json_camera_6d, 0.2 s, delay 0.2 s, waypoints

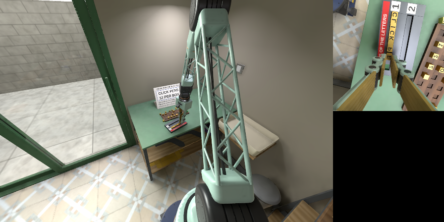R 142 84 1054, 0 77 64, -57 -53 63, 13. Base. Camera 804, 0 -77 -64
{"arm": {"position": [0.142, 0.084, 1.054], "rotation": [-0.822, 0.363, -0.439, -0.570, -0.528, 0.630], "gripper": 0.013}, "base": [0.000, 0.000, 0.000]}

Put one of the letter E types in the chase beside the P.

{"arm": {"position": [0.142, 0.087, 1.056], "rotation": [-0.819, 0.365, -0.442, -0.573, -0.525, 0.629], "gripper": 0.000}, "base": [-0.001, 0.000, 0.000]}
